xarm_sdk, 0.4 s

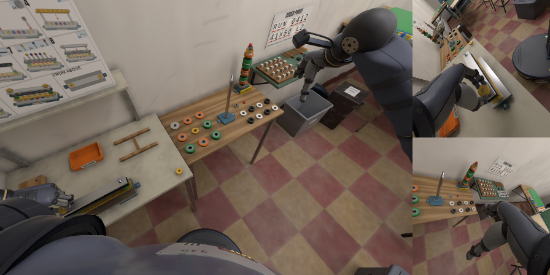R 599 -197 1188, 0 0 -100, 100 0 0, 96, tips 15 -12 123, 21 106 124, 4 106 125, -13 107 122, -28 104 102. L 159 521 917, 0 0 -100, -56 83 0, 20, tips 15 -29 124, 24 -65 125, 5 -64 125, -10 -40 62, -21 -39 57. Base. Camera 121 13 1520, 57 10 -82, 18 -98 0
right.set_servo_cartesian([599.2, -197.2, 1188.2, -180.0, 0.0, 90.0])
right.set_gripper_position(850)
right.move_thumb(15.0, -12.0, 123.1)
right.move_index(21.1, 105.7, 124.2)
right.move_middle(4.0, 106.3, 125.3)
right.move_ring(-12.5, 106.7, 121.6)
right.move_little(-28.1, 104.4, 102.2)
left.set_servo_cartesian([158.6, 520.9, 917.1, 179.9, 0.0, -145.8])
left.set_gripper_position(179)
left.move_thumb(14.5, -29.4, 123.8)
left.move_index(24.0, -65.3, 125.0)
left.move_middle(5.1, -63.9, 124.7)
left.move_ring(-9.7, -40.2, 62.0)
left.move_little(-20.6, -38.9, 56.6)
base.move(0.0, 0.0, 0.0)

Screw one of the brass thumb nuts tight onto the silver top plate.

right.set_servo_cartesian([599.5, -197.4, 1188.0, -180.0, 0.0, 90.0])
left.set_servo_cartesian([158.9, 520.5, 917.4, 179.8, 0.1, -170.6])
left.set_gripper_position(35)
left.move_thumb(20.2, -66.9, 106.4)
left.move_index(20.9, -45.6, 118.0)
left.move_middle(5.2, -45.5, 116.7)
left.move_ring(-9.7, -40.6, 58.1)
left.move_little(-20.6, -39.6, 52.8)
